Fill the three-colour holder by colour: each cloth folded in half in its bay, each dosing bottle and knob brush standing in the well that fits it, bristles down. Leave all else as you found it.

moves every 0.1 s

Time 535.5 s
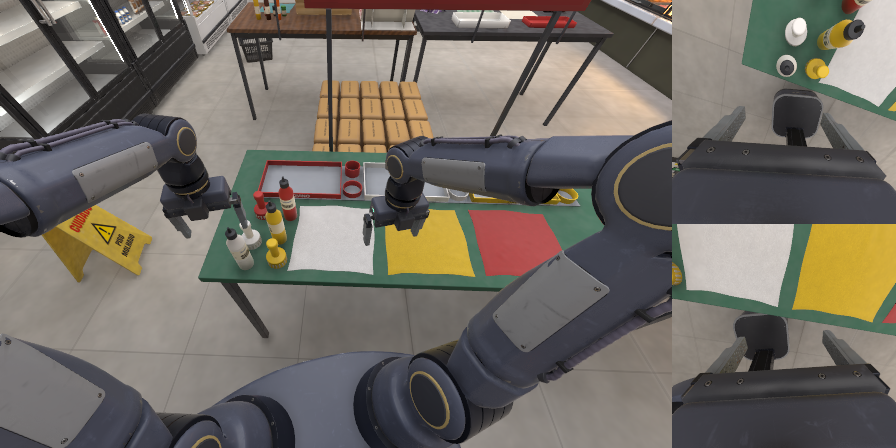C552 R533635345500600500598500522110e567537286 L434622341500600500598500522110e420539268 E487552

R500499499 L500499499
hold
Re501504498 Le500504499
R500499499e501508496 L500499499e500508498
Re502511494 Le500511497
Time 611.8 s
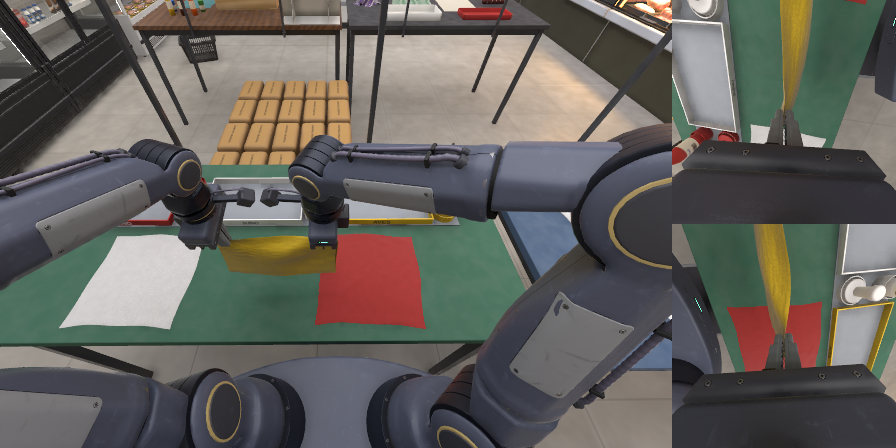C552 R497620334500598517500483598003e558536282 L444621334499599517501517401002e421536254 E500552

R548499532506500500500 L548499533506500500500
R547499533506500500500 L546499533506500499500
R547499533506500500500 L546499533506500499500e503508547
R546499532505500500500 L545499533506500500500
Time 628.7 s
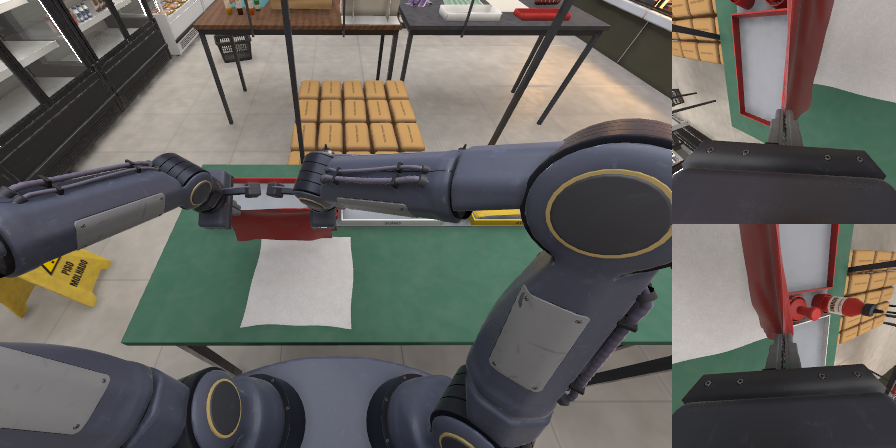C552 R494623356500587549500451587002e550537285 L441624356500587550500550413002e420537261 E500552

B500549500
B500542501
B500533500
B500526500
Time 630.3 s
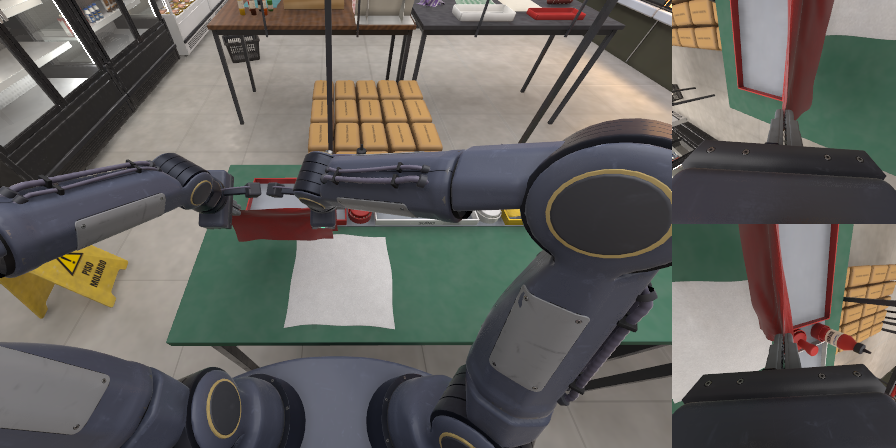C552 R494623356499587549500451587002e550537285 L441624356500587550500550413002e419537261 E500552

R502491515 L501490515
R503489530 L502488530
R503492544 L503491543
R503495553 L503495552
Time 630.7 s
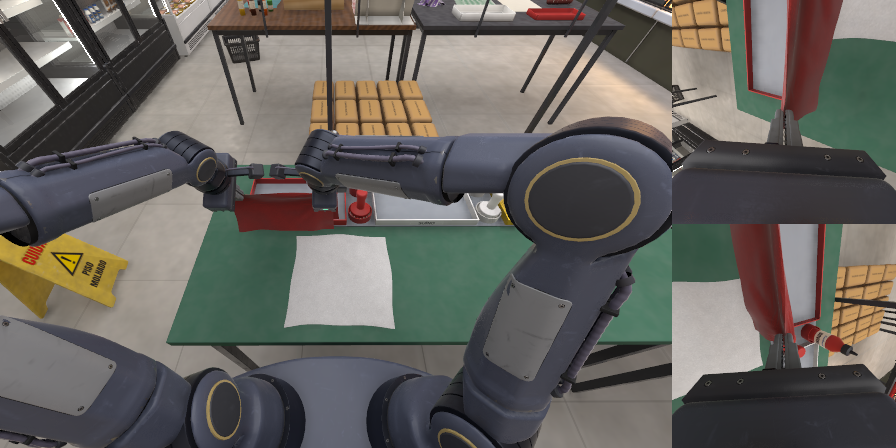C552 R494620368499587549500451587002e549539291 L442620368500587549500549413002e418539271 E500552

R504498555 L503498555
R504498555 L503498555
R504498555 L503498555
R503500554 L502500554
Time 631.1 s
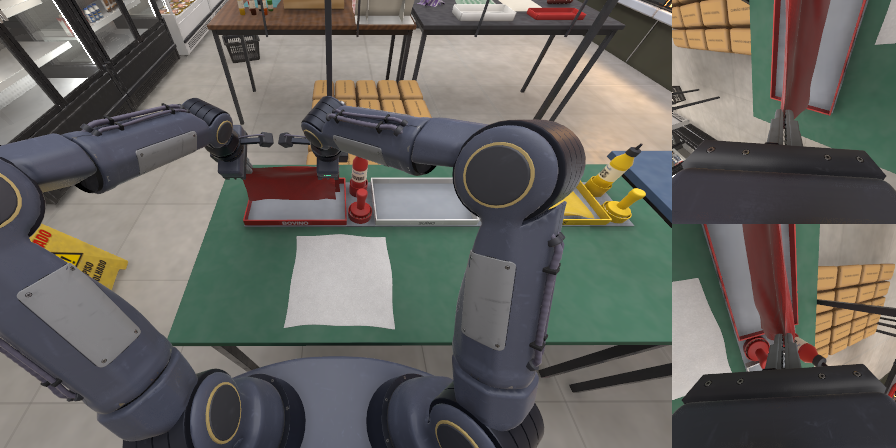C552 R496620391499587549500451587002e544548304 L443620392500587549500549413002e418547292 E500552

R502504550 L501504549
R501509546 L501509545
R501514543 L500514542
R501523532 L500522532
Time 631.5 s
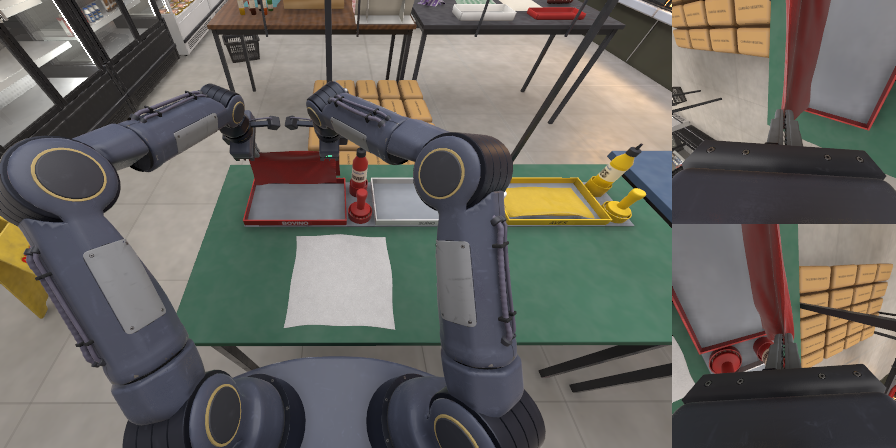C552 R496624411499587549500451587002e539561317 L443624411500587549500549413002e421557308 E500552

R501531517 L500531517
R501534498 L500534498
R500531482 L500531482
R500526471 L500525471
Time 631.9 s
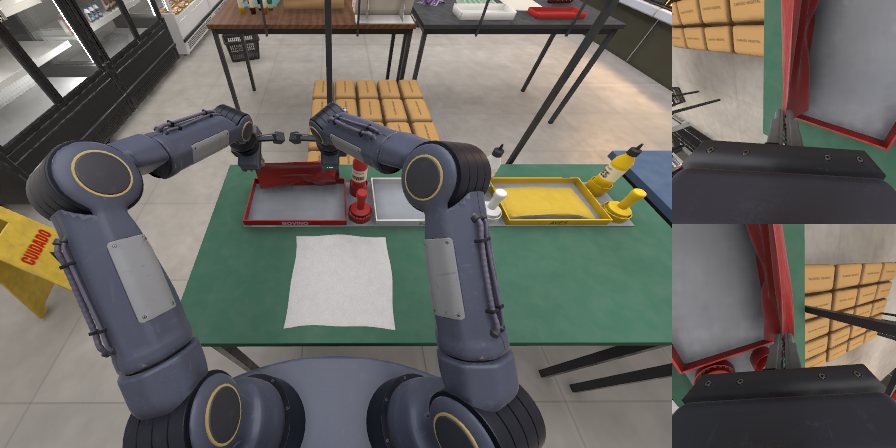C552 R496637412499587549500451587002e538564320 L443637413500587550500550413002e421561312 E500552

R501521465 L500522465
R501520466 L500520466
R501519469 L500519469
R501520473 L501520473
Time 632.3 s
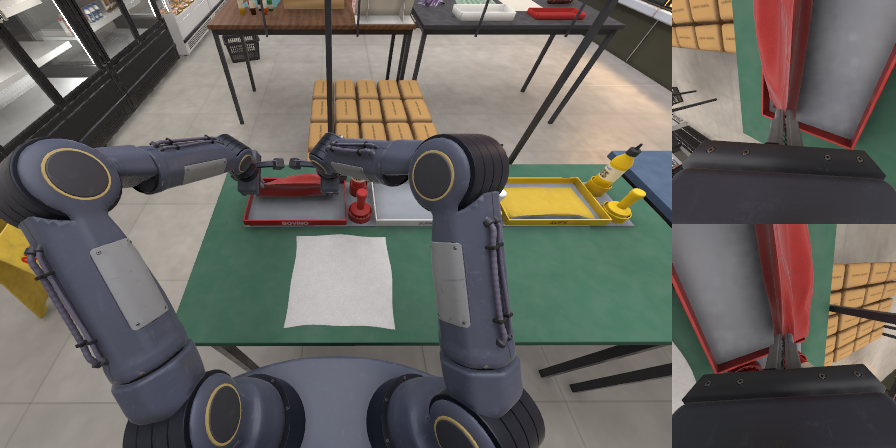C552 R496646400499587550500450587002e538558315 L443646400500587550500550413002e420556306 E500552

R501520476 L501520475
R501520478 L501519477
R501520478 L500519478e502498499
R501519478 L500519479
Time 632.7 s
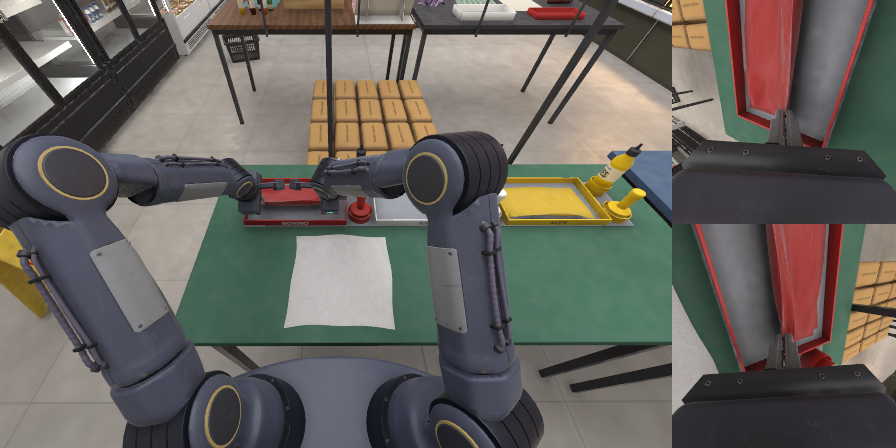C552 R496655390499587550500450587002e534556312 L443655390500587550500550413002e421554304 E500552

R501517481 L500517481
R501512487 L501511487
R501506493 L501505493
R501500498
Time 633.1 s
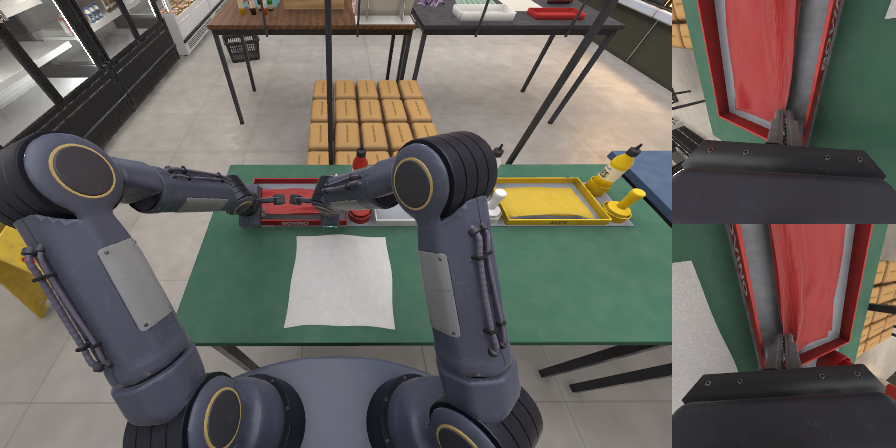C552 R496661385499587550500450587002e531555310 L443660385500587550500550413002e424553305 E500552

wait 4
R500499499
hold
hold
R501499499501500500514 L500499499500500500514
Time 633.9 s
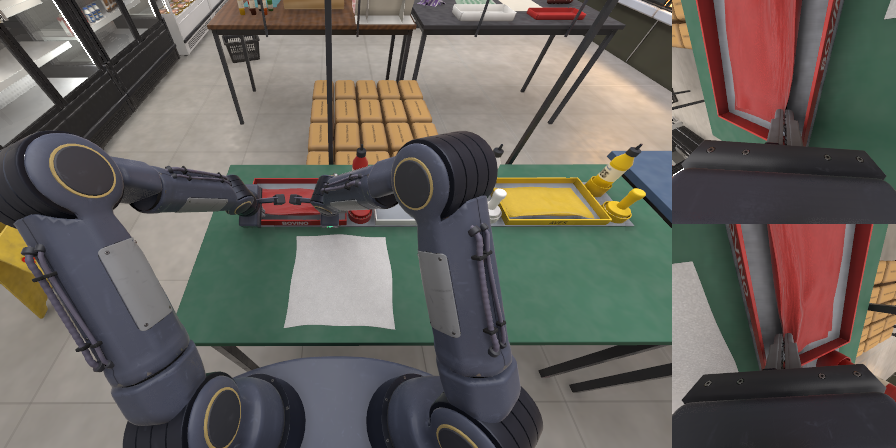C552 R496660385499587550500450587002e531555310 L443660385500587550500550413002e424553305 E500552

hold
hold
R501499500
hold
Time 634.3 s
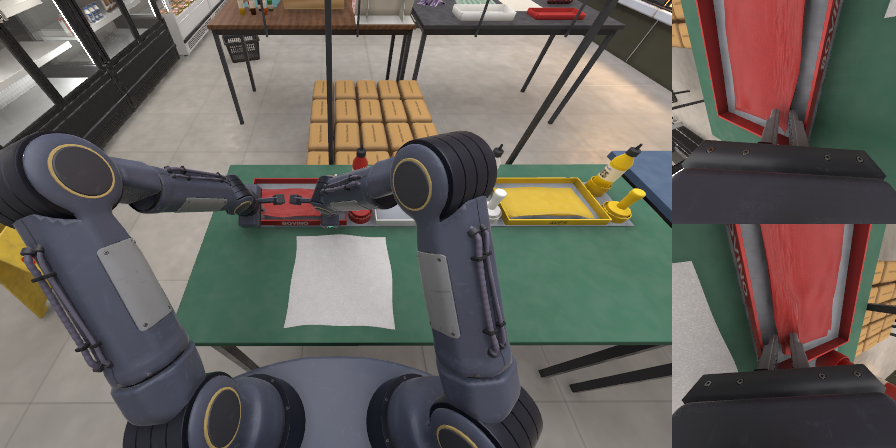C552 R496660385499587550500450587016e531555310 L443660385500587550500550413016e423553305 E500552

hold
hold
L501500499
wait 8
R500491494 L501491494
R501481489 L501482489
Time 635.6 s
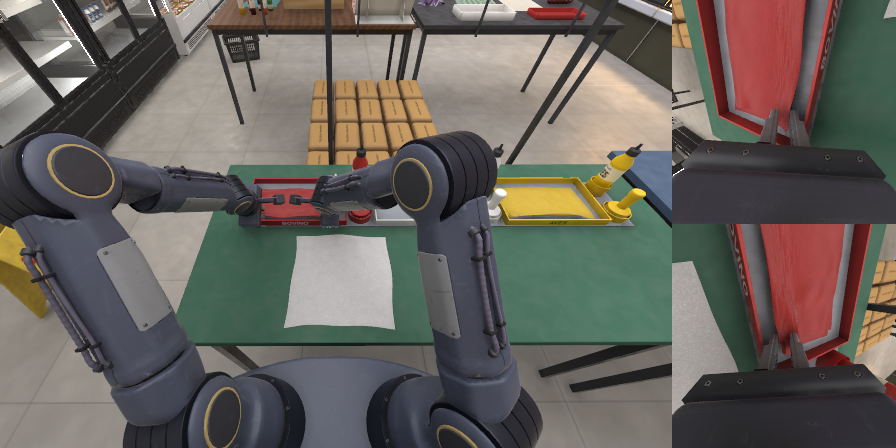C552 R496659384500587550500450587016e531554309 L443659384500587550500550413016e423552303 E500552

R500473485500500500500 L501473485
R501470483499500500529 L502470484500500500529
R505467478498501500500 L505467479498500500500
R512468472496501500500 L511468473496500500500
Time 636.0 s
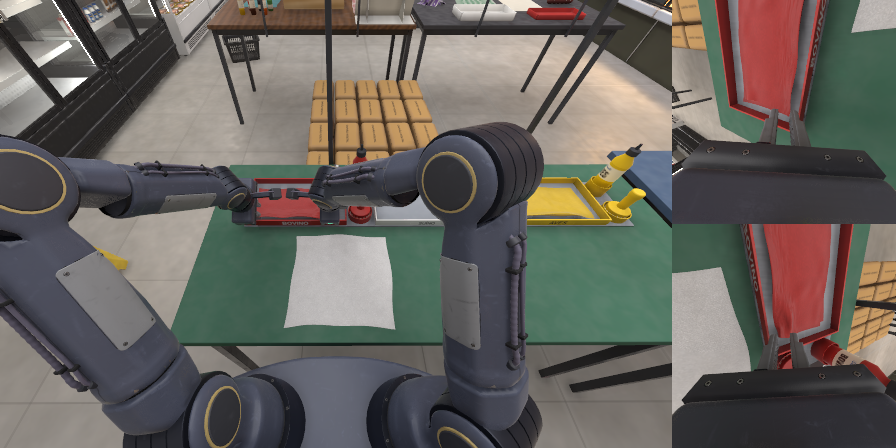C552 R497647377500587549500451587023e537547302 L444647377500587549500549413016e421546293 E500552

R521479464491500500500 L521478465491501501500
R531491459487500500500 L531491459487501501500
R536500457485501500500 L536499457485501500500
R537502455484501500500 L538502456484501500500
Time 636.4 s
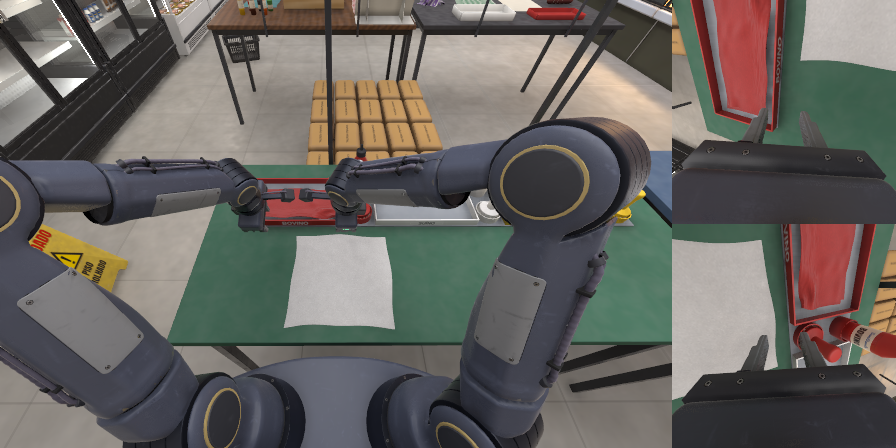C552 R507642361500594535501465594045e551541294 L455642361500594534499534406045e422542286 E500552

R537503454484501500500 L537502457484501500500
R536503456484501500500 L536503457484500500500
R535503457484501500500 L535503458485500500500
R532502460486500500500 L532502462486501500500
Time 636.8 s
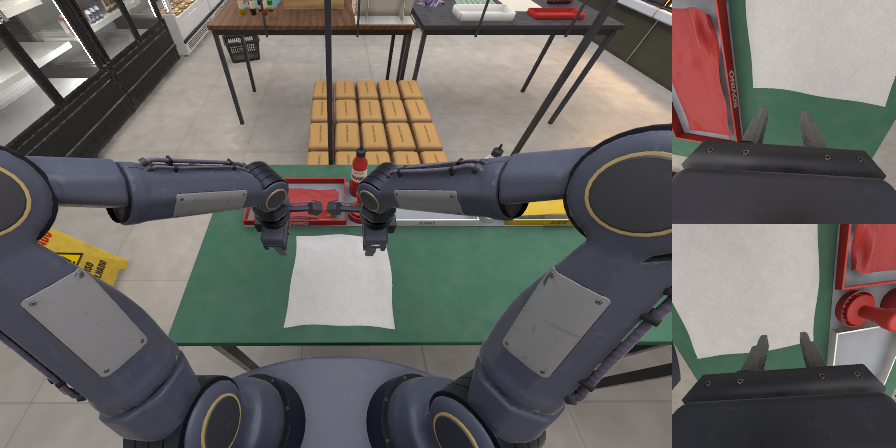C552 R522643343500599513502487599045e564539287 L470643344500599513499513401045e425542288 E500552

R526501467488500500500 L526501469489501500500
R518501477492501500500 L518500478492500500500
R510501487495501500500 L510500487
hold
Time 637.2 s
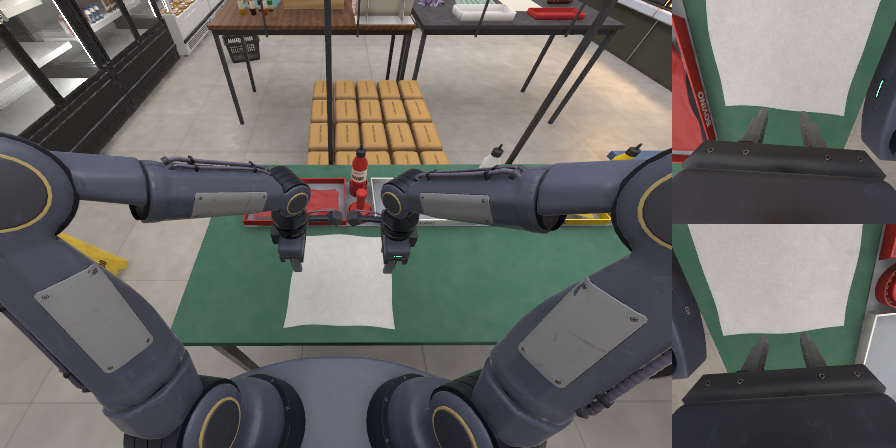C552 R530643333500600501502499600045e569538282 L478643334500600501498501400045e428542291 E500552

hold
R499499500
hold
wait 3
L499500500
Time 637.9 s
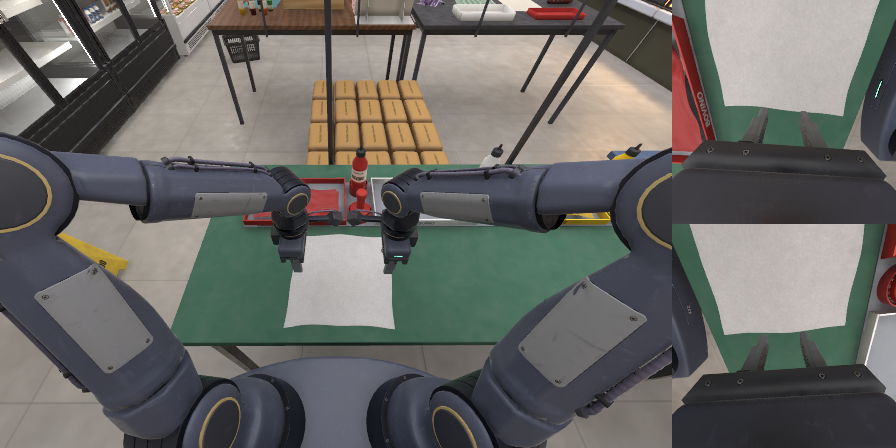C552 R530643333500600500503500600045e569538283 L478643334500600501498501400045e428542291 E500552

hold
hold
L500499499
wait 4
R500510499 L500510498
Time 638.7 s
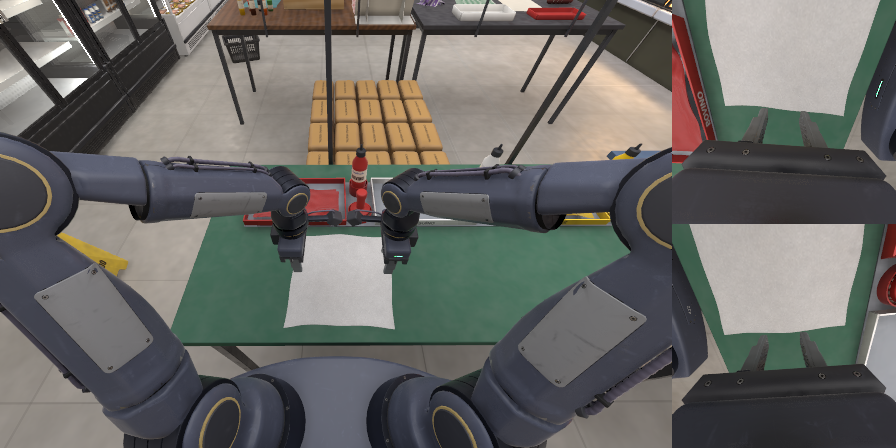C552 R530643333500600500503500600045e569538283 L478644334500600501498501400045e428542291 E500552

R499522498 L500522498
R499532498 L499532498
R499535498 L499535497
R499530498 L499530497
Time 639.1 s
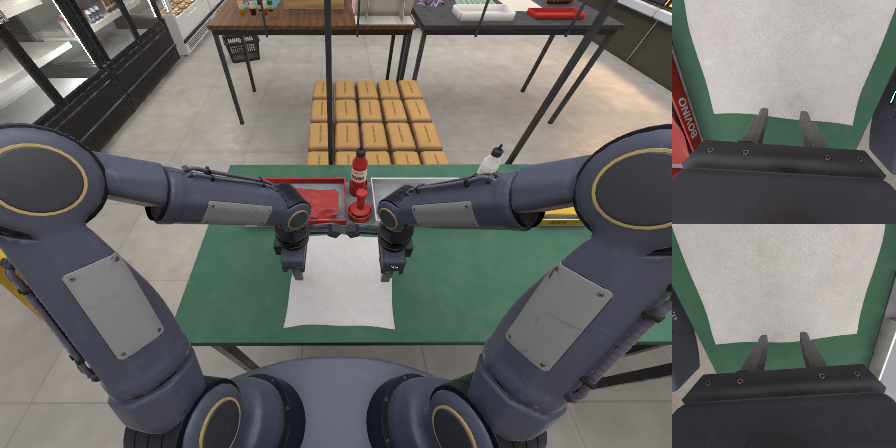C552 R530655332500600500503500600045e566541290 L477655333500600500498500400045e430545298 E500552

R499522498500499500500 L499521498
R500515498 L500515499
R500511499 L500512499
R500506499 L500506499
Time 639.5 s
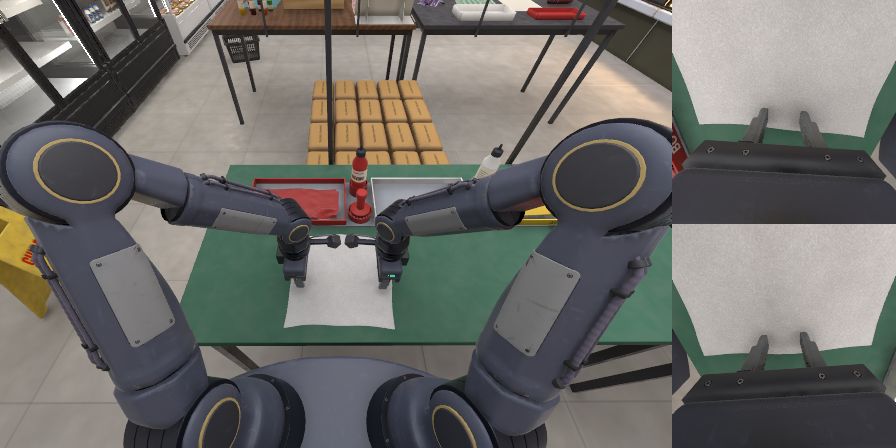C552 R530663332500600500502500600045e563543296 L477663333500600500498500400045e432548302 E500552

L500501499
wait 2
R501501499500500500490 L499501499500500500490
R502501499500500500490 L498501499500500500490
R502501499500500500490 L498501499500500500490
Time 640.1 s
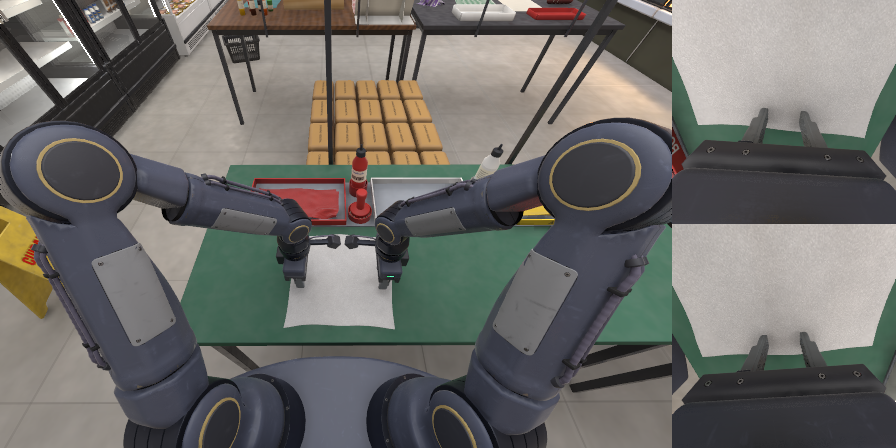C552 R530663332500600500502500600043e563543296 L477663333500600500498500400044e432548303 E500552

R501501499500500500490
R501501499500500500490 L499501500500500500490
R501501499500500500490 L499501500500500500490
R501501499500500500490 L499501499500500500490
hold
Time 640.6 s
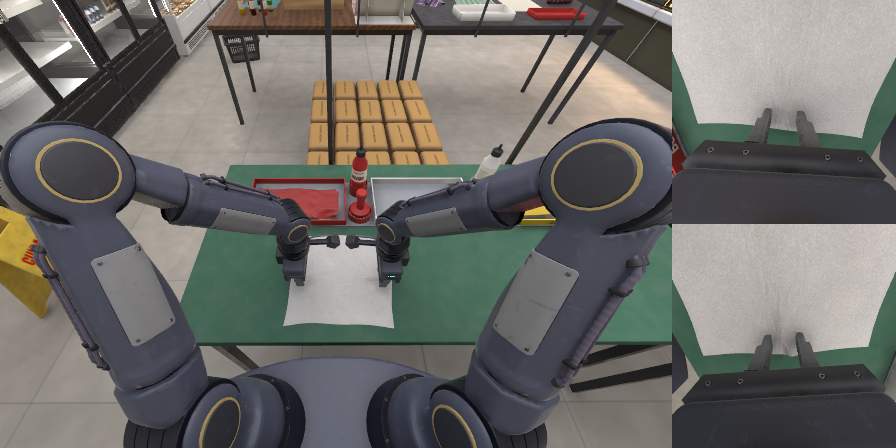C552 R530663332499600500502500600027e564543296 L477663333500600500498500400035e432548303 E500552

R500501499500500499490
R500501499500500499490
R500501500500500500491 L499501500500500500490
R500501500500500500492 L499501500500500500490
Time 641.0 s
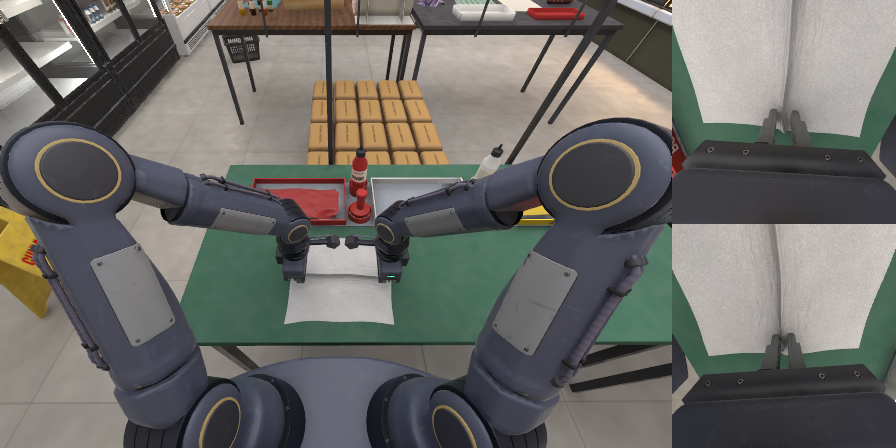C552 R530663332500600500502500600007e563543296 L477663333500600500498500400016e432548303 E500552

R501501499500500500495 L499501499500500500492
L499501499500500500492
L499501499500500500492
hold
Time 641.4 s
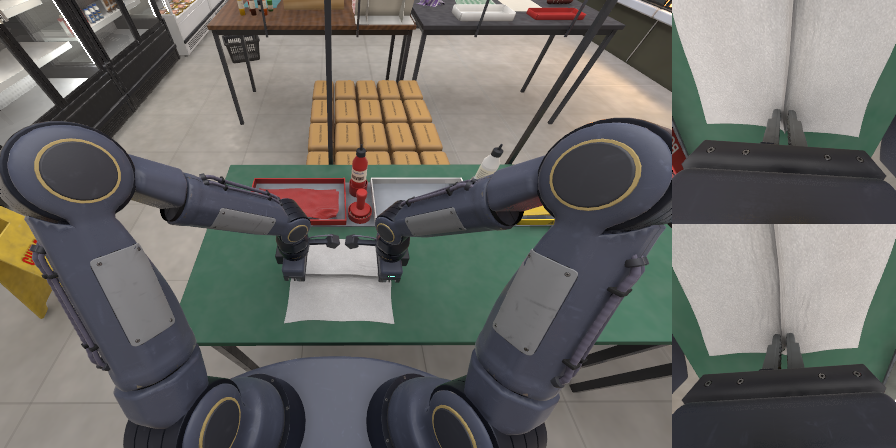C552 R530663332500600500502500600003e563543296 L477663333500600500498500400007e432548302 E500552

L499501499500500500495
hold
hold
R501499499 L499499499
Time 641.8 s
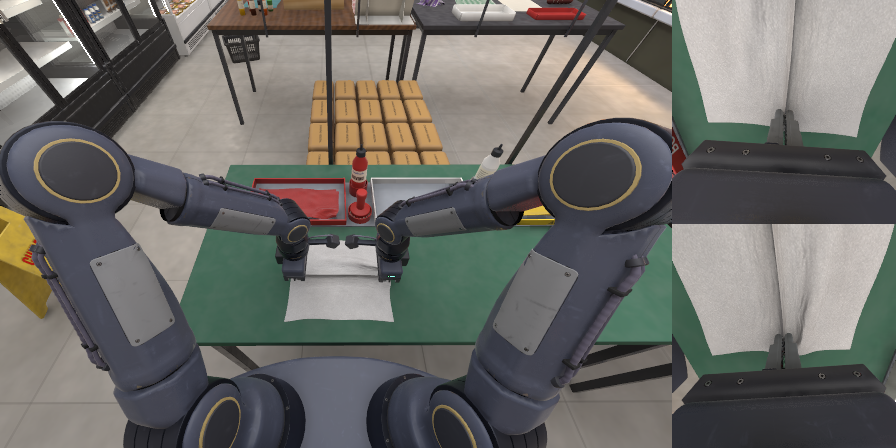C552 R530663332500600500501500600002e563543296 L477663333500600500498500400002e432548302 E500552

R501497499 L499497499
R500497499 L499497499
R500497499
hold
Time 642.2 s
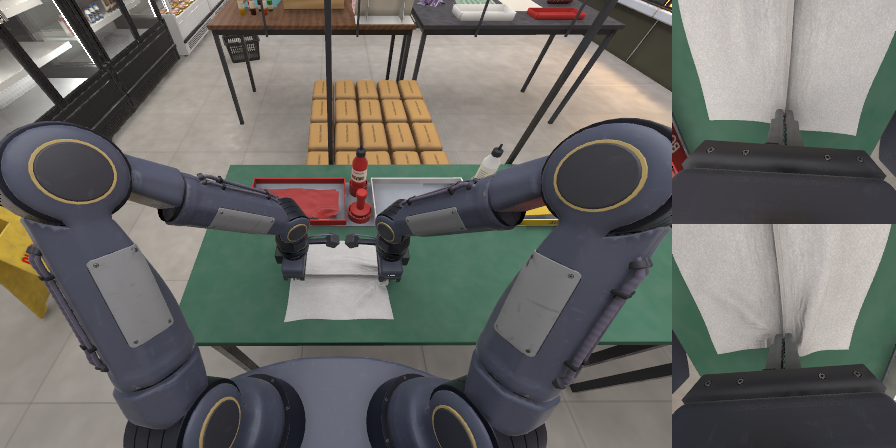C552 R530662332500600500502500600002e564543295 L477662333501600500498500400002e432548302 E500552

R501499499
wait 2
R500489499 L500488499
R500476499 L500476499
R500462499 L500462499
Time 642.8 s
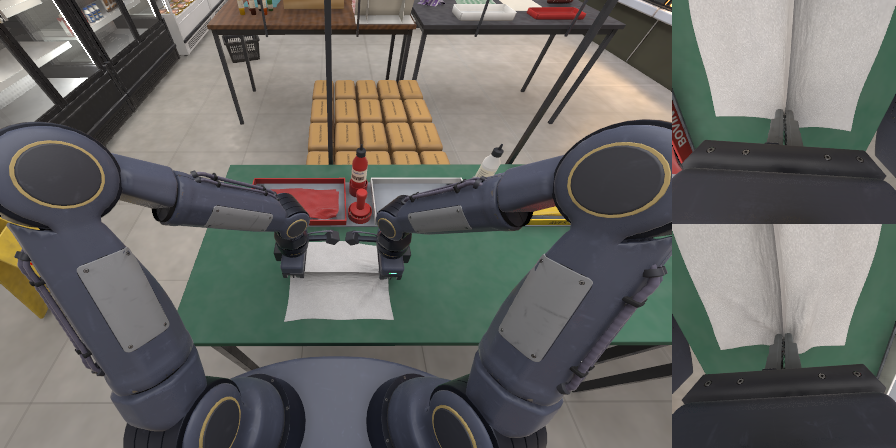C552 R530658332500600500502500600002e565541292 L477658333501600500498500400002e430546298 E500552

R500454499 L500454499
R500447499 L501447500
R501446501501500500500 L502447500501500501500
R506448506504500500500 L507448505504500501500
